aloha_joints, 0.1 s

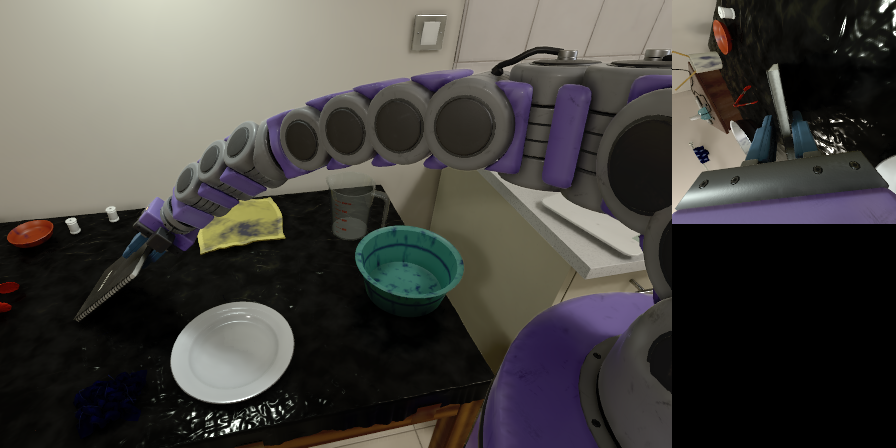R joints 11 34 -22 5 41 9 -159, 697 417 118, 28 66 -70, -27 -64 -72, 25. Torso joints 161. Camera 8 316 650, 73 -32 -60, -39 -92 3
[0.196, 0.597, -0.379, 0.092, 0.710, 0.162, -2.782, 0.27, 0.161]

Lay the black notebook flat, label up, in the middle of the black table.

[0.183, 0.597, -0.369, 0.099, 0.695, 0.159, -2.776, 0.65, 0.161]
